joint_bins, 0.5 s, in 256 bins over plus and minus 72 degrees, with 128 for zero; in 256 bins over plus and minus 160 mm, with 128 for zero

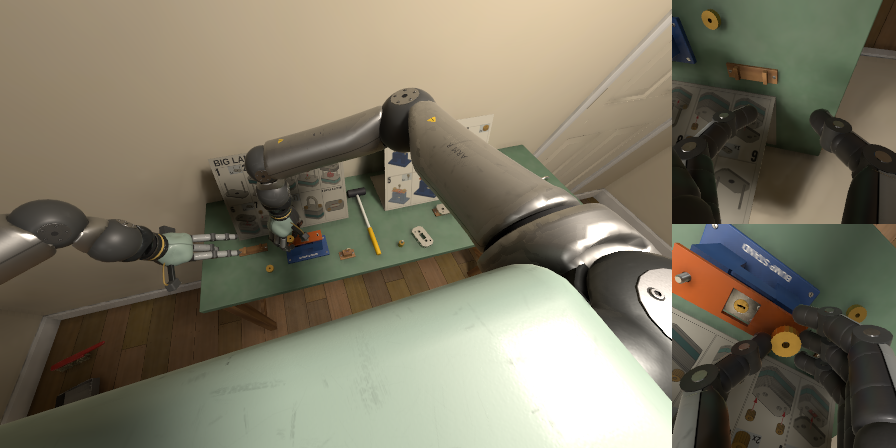R joints 85 5 -108 85 -71 -3 44, 484 28 960, 0 0 -100, -59 80 0, 21, tips 0 -18 145, 23 16 146, 0 20 146, -23 15 146. L joints 71 69 -85 123 -64 -17 45, 468 268 1017, 25 -19 -95, 8 98 -18, 44, tips 0 31 145, 23 -103 129, 0 -30 147, -23 -103 129. Torso joints 887. Base. Head -16 58. Camera 122 -17 1599, 50 -15 -85, -28 -96 0

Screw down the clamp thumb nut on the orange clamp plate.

126 128 130 126 126 126 232 12 128 127 128 128 129 128 128 128 128 128 129 128 127 128 127 127 129 127 127 89 128 128 128 128 128 128 128 128 128 128 128 128 132 128 128 128 128 128
